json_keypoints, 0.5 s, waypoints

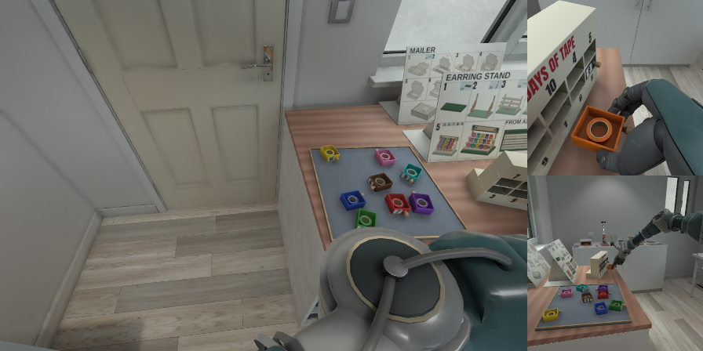R -285 -811 890, 20 -46 -87, -92 -38 -1, 43, tips 15 18 124, 23 76 125, 6 76 125, -10 42 56, -22 41 51. Base. Head -50 48. Camera 98 -67 1422, 43 -51 -74, -77 -64 0
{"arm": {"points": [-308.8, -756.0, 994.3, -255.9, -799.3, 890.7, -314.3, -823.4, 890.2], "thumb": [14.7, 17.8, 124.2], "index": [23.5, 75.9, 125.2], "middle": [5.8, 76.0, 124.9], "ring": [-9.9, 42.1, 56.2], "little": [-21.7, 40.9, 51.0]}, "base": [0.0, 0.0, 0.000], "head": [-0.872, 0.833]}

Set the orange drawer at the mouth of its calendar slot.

{"arm": {"points": [-308.4, -776.9, 994.2, -262.3, -822.2, 890.2, -306.7, -841.3, 890.1], "thumb": [16.3, 39.4, 120.0], "index": [22.6, 64.8, 123.3], "middle": [5.5, 64.9, 122.1], "ring": [-10.4, 41.6, 56.8], "little": [-20.9, 40.1, 51.7]}}
